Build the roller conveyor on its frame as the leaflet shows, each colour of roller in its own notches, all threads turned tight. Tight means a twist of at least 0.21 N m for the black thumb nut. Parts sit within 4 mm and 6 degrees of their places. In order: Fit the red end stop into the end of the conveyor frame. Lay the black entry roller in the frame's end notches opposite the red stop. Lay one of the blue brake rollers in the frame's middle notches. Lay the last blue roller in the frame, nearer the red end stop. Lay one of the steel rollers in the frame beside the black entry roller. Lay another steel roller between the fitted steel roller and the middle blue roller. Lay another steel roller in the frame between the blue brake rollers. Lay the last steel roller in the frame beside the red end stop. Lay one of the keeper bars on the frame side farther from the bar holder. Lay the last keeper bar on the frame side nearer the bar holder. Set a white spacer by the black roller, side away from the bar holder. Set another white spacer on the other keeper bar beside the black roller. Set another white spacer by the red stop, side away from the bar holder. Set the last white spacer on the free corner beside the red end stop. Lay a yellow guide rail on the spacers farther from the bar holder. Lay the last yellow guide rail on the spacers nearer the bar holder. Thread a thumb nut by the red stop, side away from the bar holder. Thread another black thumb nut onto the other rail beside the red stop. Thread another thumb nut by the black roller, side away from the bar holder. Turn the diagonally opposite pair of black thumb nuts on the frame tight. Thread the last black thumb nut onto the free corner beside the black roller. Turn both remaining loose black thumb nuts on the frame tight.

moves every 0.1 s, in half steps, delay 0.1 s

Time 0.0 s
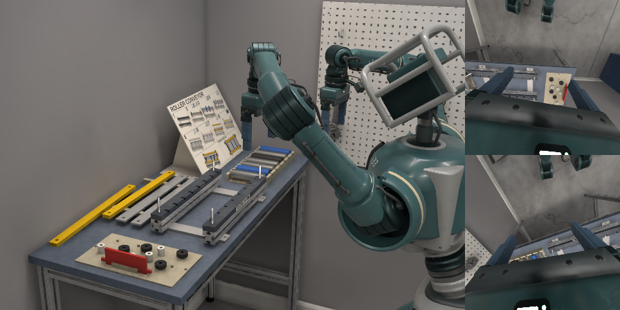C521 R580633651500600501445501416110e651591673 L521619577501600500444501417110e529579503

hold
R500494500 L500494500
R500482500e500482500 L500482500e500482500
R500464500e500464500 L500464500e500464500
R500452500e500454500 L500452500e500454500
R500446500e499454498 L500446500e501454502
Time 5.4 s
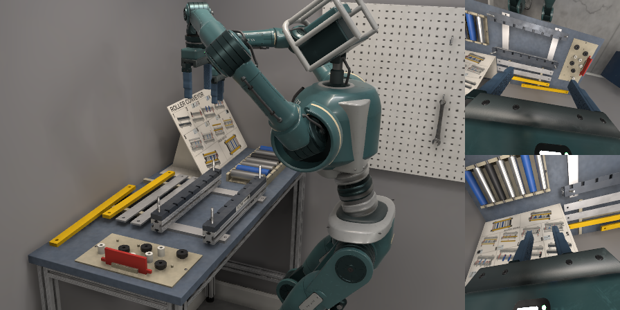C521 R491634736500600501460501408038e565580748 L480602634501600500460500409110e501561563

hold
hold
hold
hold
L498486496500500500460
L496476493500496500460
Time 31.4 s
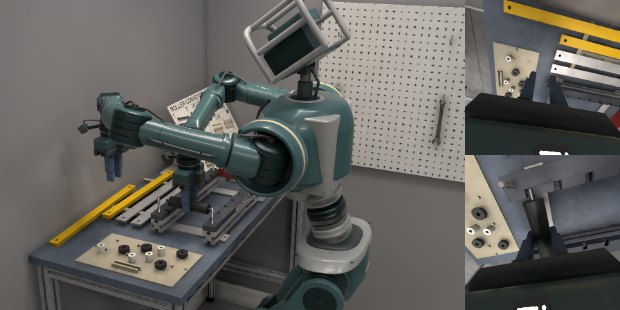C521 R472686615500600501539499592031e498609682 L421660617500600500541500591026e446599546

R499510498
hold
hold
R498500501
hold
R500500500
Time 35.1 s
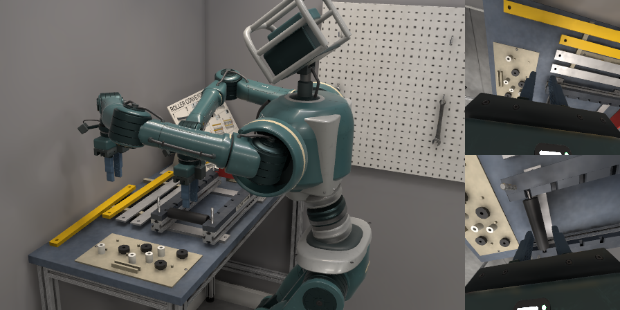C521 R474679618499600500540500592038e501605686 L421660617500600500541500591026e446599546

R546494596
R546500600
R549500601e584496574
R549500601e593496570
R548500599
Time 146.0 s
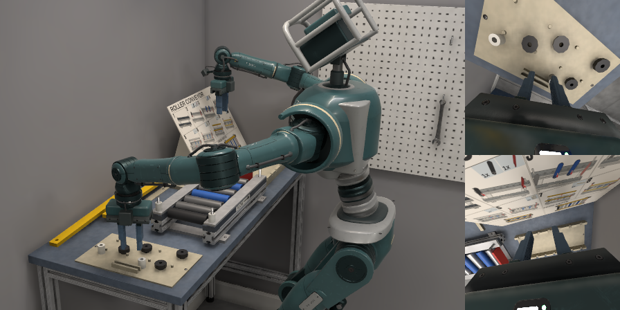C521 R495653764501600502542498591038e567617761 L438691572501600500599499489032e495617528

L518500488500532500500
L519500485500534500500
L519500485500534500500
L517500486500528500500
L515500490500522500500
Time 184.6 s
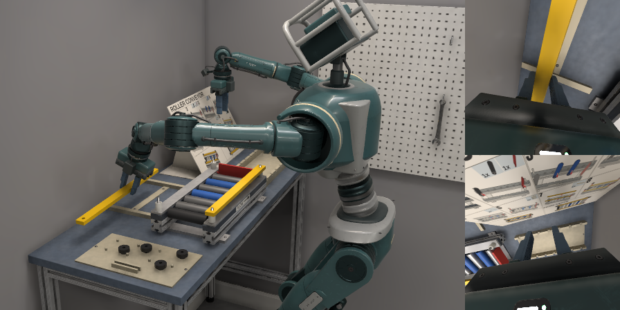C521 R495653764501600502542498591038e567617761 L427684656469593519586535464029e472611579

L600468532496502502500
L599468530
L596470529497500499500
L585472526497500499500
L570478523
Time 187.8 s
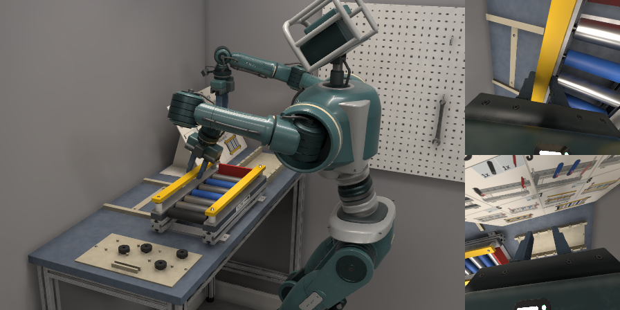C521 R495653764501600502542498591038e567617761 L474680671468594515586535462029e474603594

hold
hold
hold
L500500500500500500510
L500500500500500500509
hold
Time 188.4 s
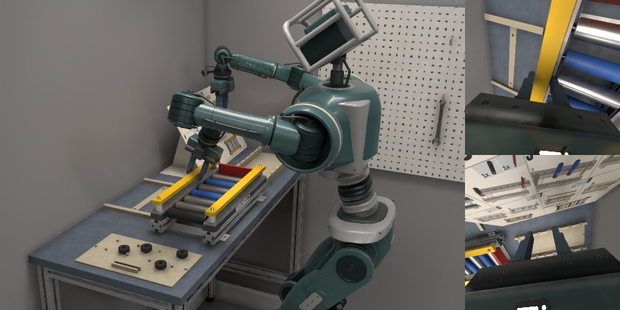C521 R495653764501600502542498591038e567617761 L474680671468594515586535462038e474603594

hold
L504488498
L512466493499498498500
L516452475501486497500
L516452450503466494500
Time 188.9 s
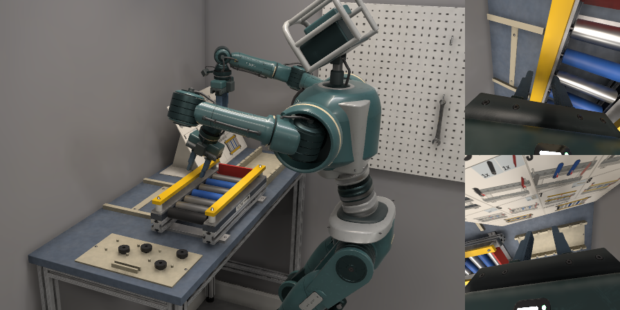C521 R495653764501600502542498591038e567617761 L476674668469594514587534466038e474600591

L508470427506452490500
L498498410506444490500e500494429
L492516399507440487500e502504417
L490522391507438487500
L489522389507436487500
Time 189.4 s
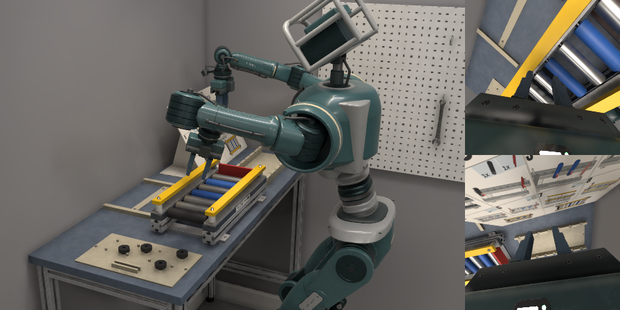C521 R495653764501600502542498591038e567617761 L476673644474596505595525515038e475599571

L491524388507436487500
L492524390507436487500
L492522390505436488500e538524399
L490522391505436488500e547524403
L490522391507436487500e559530399
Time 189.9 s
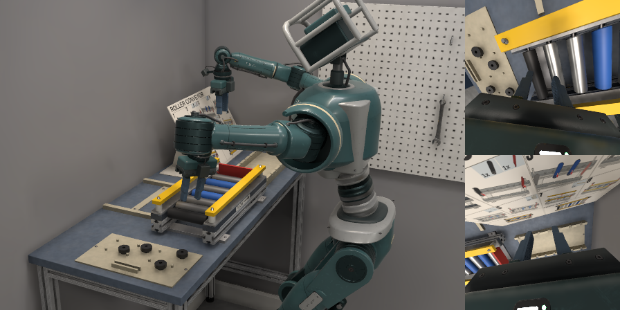C521 R495653764501600502542498591038e567617761 L474678618483599498576514564038e481605548

L489522394507436487500
L491520400505440488500
L494520410504446491500
L495520421504452491500
L494524430504456491500
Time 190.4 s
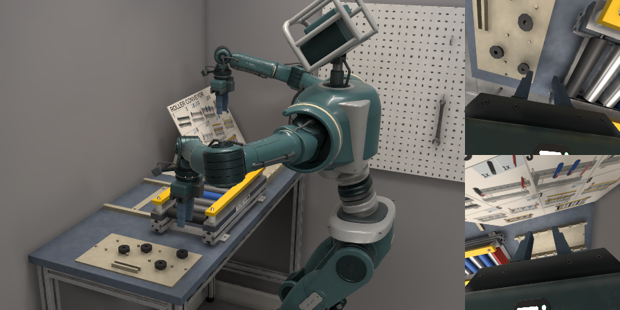C521 R495653764501600502542498591038e567617761 L471684590496600498528503596038e502615522

L494532439504460491500
L496534456503470494500
L498530476501482497500
L499520494500492500500
L498510501
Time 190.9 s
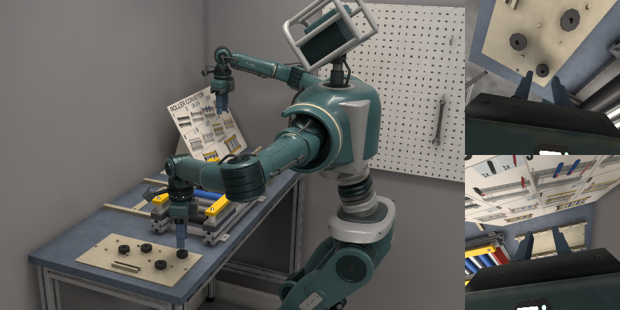C521 R495653764501600502542498591038e567617761 L471692580501600500504499600038e509619517

L498504501
L500502500
hold
hold
hold
L500516500500500500504
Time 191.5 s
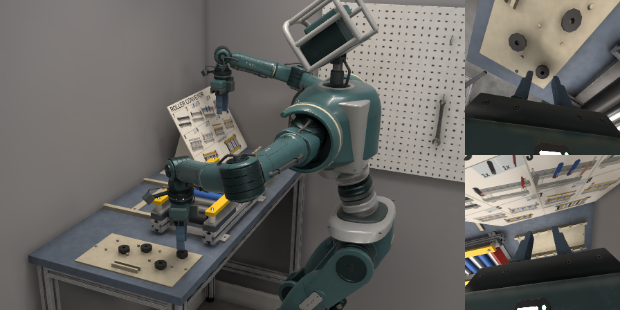C521 R495653764501600502542498591038e567617761 L471693580501600500504500600038e508619518

L502534499
L503538501
L501530502
L500518500
L500510500
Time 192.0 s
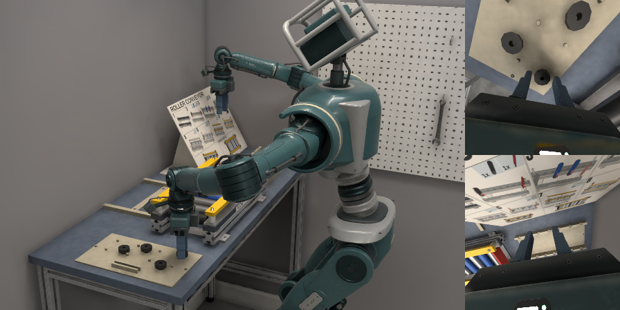C521 R495653764501600502542498591038e567617761 L471700580501600500504500600042e506619519

L500504500
L500502500
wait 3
L500500500500500500460
L500500500500500500460
L500500500500500500460
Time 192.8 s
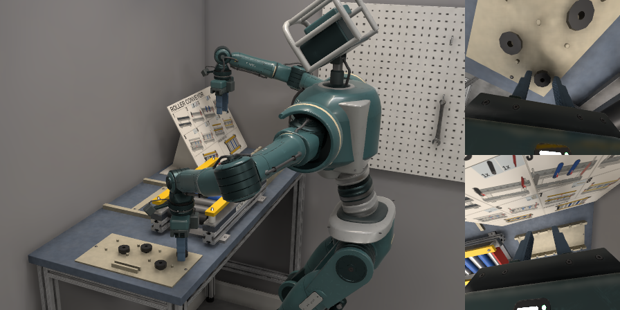C521 R495653764501600502542498591038e567617761 L471701580501600500504500600037e506619519

L500500500500500500467
hold
hold
L500488500
L500464500
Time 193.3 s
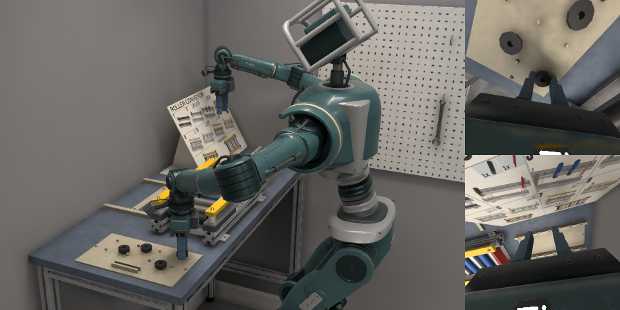C521 R495653764501600502542498591038e567617761 L471700580501600500504500600029e507619519

L501436502500496500500
L502414504500490500500
L509406516500488500500
L519408535499486498500
L531428556499486498500
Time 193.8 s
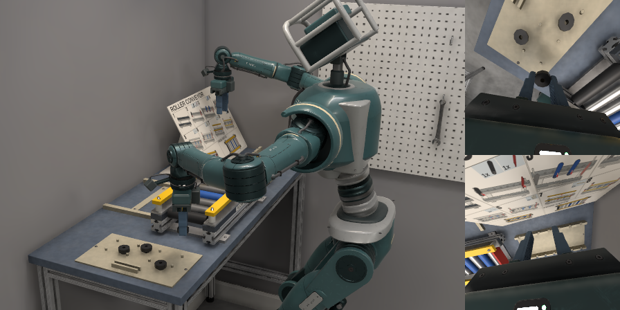C521 R495653764501600502542498591038e567617761 L472681582500600501497499600029e510618517

L542452577499486498500
L549474589500486500500e438462550
L551488593500486500500e431462565
L552494595500486500500e429468574
L555498595502486499500e430468589
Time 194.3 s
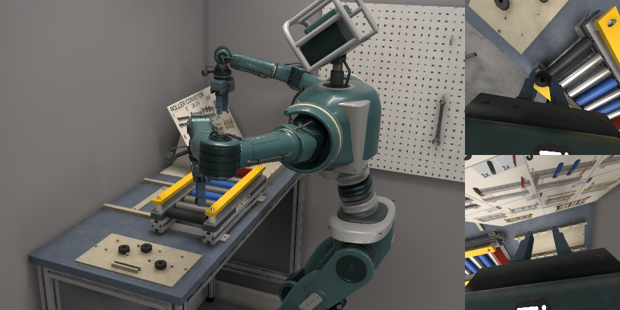C521 R495652764501600502542498591038e567617761 L485671606501600499483501599029e492609532

L552496595502486499500e437464597
L550494596502486499500
L553496596502486499500
L552496595500486500500
L552496595500486500500
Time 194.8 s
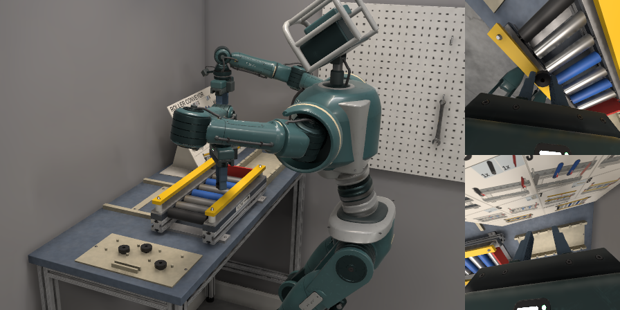C521 R495653764501600502542498591038e567617761 L499670632501600499471501596029e477601562

L552496595502486499500
L552496595502486499500e493482620
L552494595502486499500e504482619
L552494595501486502500e512488617
L551496593500486500500e520494610
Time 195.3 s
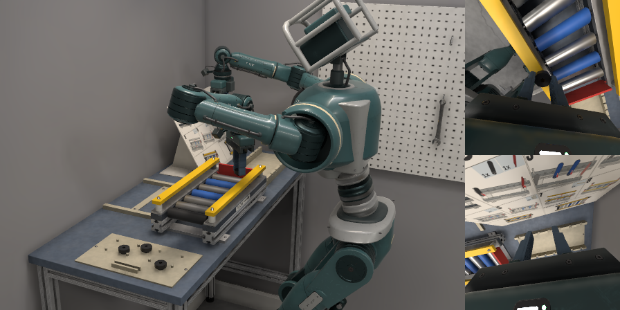C521 R495653764501600502542498591038e567617761 L512669655501600499460501592029e475598588

L546496584502488499500
L539496570502490499500
L533498555502492499500
L526498547500494500500
L523500542501494502500
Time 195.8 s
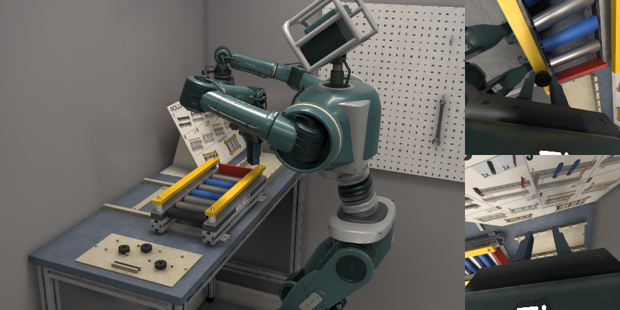C521 R495653764501600502542498591038e567617761 L523668675502600499451502587029e481597614

L522502540501494502500
L521506539502494499500
L519510535
L514512526500496500500
L509510516
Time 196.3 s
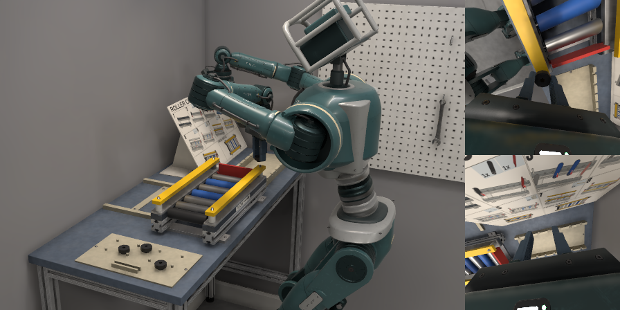C521 R495653764501600502542498591038e567617761 L529670685502600499447501585029e486598624

L503508505
hold
L500502500
hold
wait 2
Le495512498
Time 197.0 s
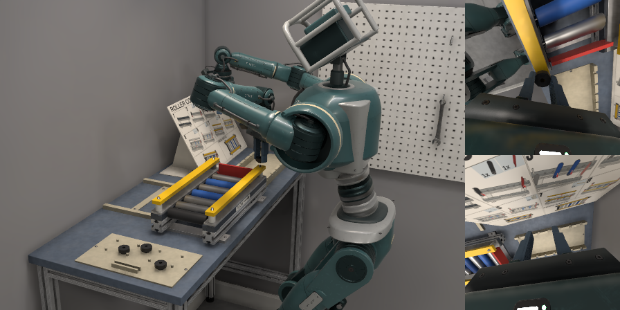C521 R495653764501600502542498591038e567617761 L529671685501600499446501584029e487599625

Le487538498
Le486556499
Le488562500
Le491564500
Le493558499
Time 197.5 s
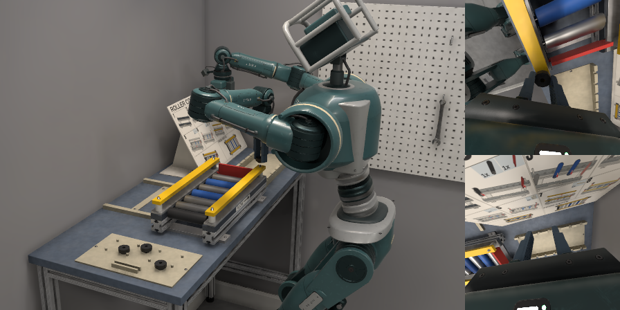C521 R495653764501600502542498591038e567617761 L529671685502600499446501584029e484613625

Re500498500
L500502500
hold
hold
hold
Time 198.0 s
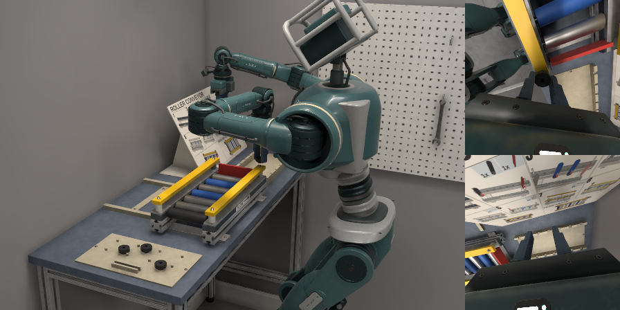C521 R495653764501600502542498591038e567617761 L529671685501600499446501584029e483617625

L500502500
L500506500
L500510500
L500510500502502499500
L500510500
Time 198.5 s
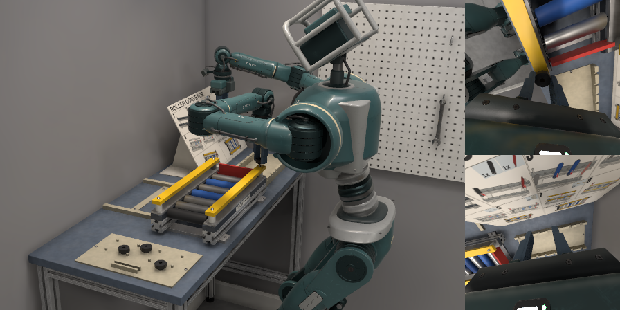C521 R495653764501600502542498591038e567617761 L529673685502600500447501585029e483618625

L500510500
L500508500
L498504501
L500500500
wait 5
L498500501500514500500
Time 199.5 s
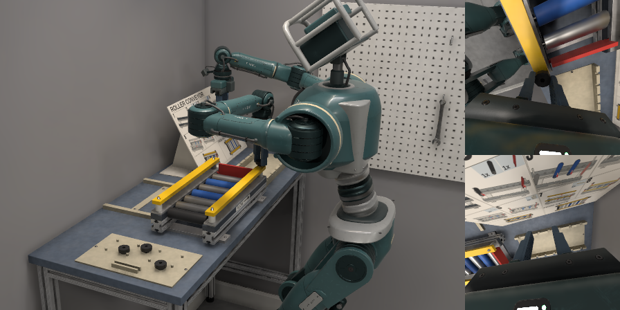C521 R495653764501600502542498591038e567617761 L529674685502600500447501585029e483619625

L498500501500536500500
L498500501500568500500
L498500501501596502500
L498500501501608502500
L498500501501608502500
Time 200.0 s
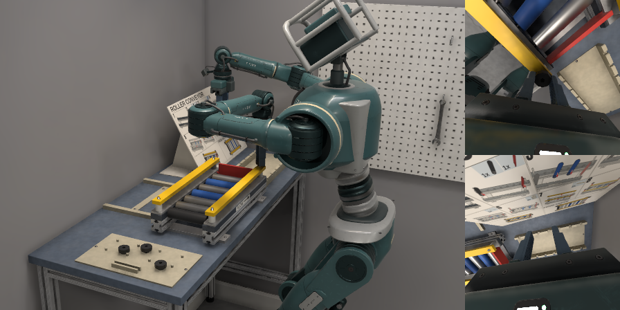C521 R495653764501600502542498591038e567617761 L529674685502600500490500600029e483619625

L498500501503608501500
L498500501503608501500
L498500501503608501500
L499500503502606499500
L499500503502608499500
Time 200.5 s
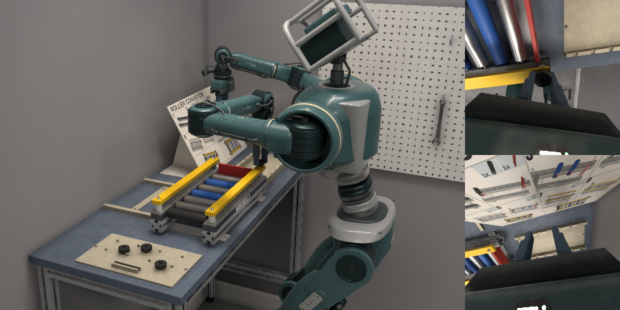C521 R495653764501600502542498591038e567617761 L529674685502600500583499555029e483618625

L499500503502608499500
L499500503502608499500
L499500503502606499500
L501500502502606499500
L501500502502608499500
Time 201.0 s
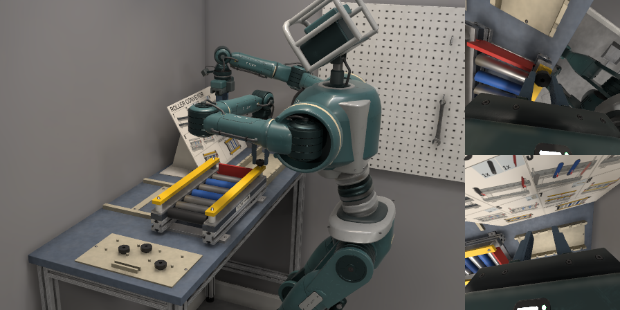C521 R495653764501600502542498591038e567617761 L529674685501600499592499461029e483618625

L501500502502608499500
L501500502501608497500
L501500502501608497500
L501500502501608497500
L503500501501606497500
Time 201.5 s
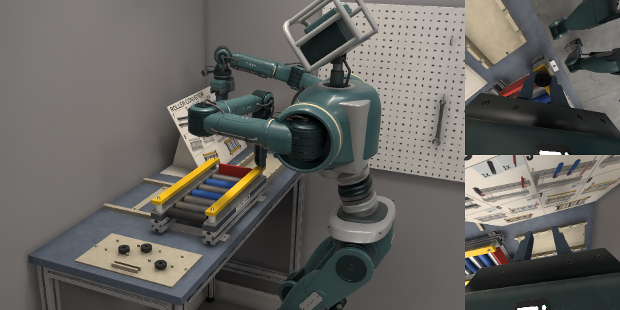C521 R495653764501600502542498591038e567617761 L529674685501600500518500402029e483618625

L503500501501606497500
L503500501501608497500
L502498499501608497500
L502498499499606498500
L502498499499606498500
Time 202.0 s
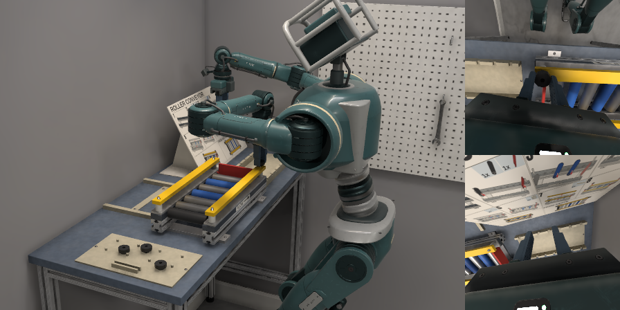C521 R495653764501600502542498591038e567617761 L529674685501600500429501430029e483618625

L502498499499608498500
L502496499499608498500
L500496500499606498500
L500496500500600500500
L500496500500564500500
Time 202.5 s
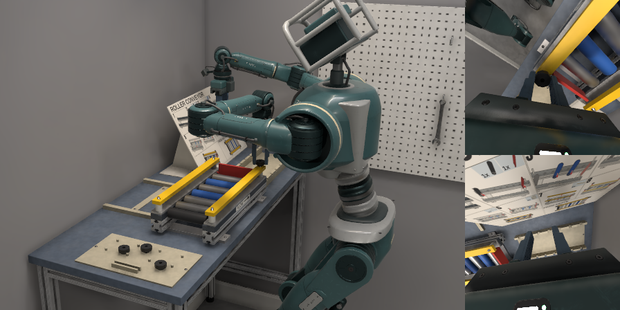C521 R495653764501600502542498591038e567617761 L529674685501600500402501519029e483618625

L500496500499524498500
hold
hold
L500500500500500500500
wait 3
L500500500500500500513
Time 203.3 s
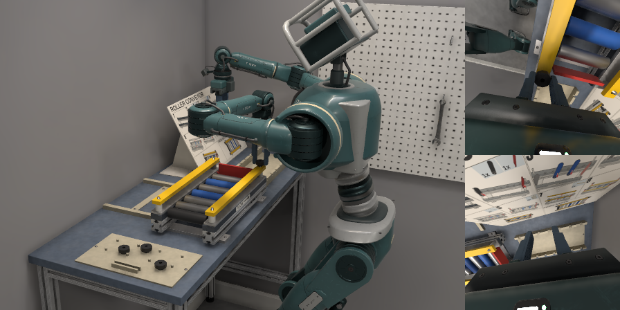C521 R495653764501600502542498591038e567617761 L529674685501600500407501538029e483618625

hold
hold
hold
L500498500
L499480498500498500500
L497458495500492500500
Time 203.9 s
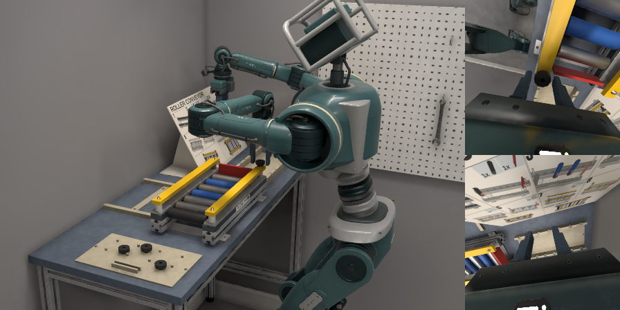C521 R495653764501600502542498591038e567617761 L529674685501600500407501538042e483618625

L486458483500476500500
L471472468500456500500
L458490452499438498500
L449504441499428498500
L443514433500420500500
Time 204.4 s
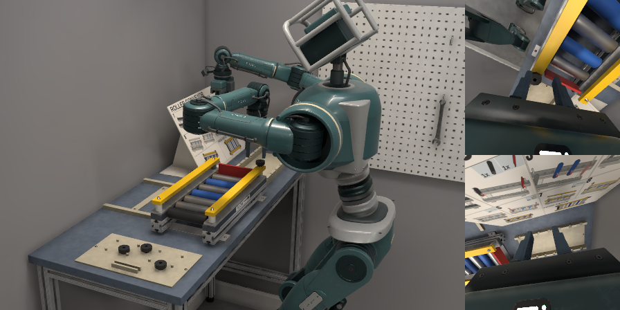C521 R495653764501600502542498591038e567617761 L522666678502600501400502502042e477615613

L441516430500416500500
L440516428499412498500
L437516427499412498500
L437516427500412500500
L438514429498414501500
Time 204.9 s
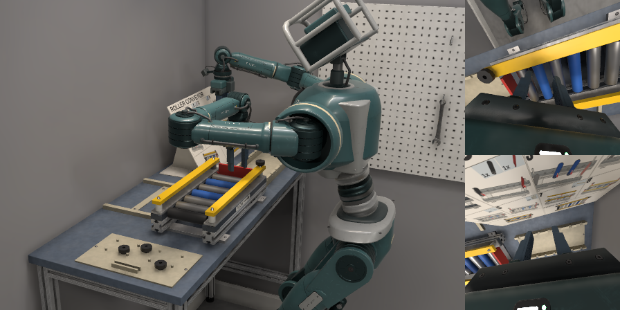C521 R495653764501600502542498591038e567617761 L508670660502600501423502436042e472617593

L438514429497414499500
L438516429499412498500
L440516428500412500500e514502405
L440516428500414500500
L437514427498414501500
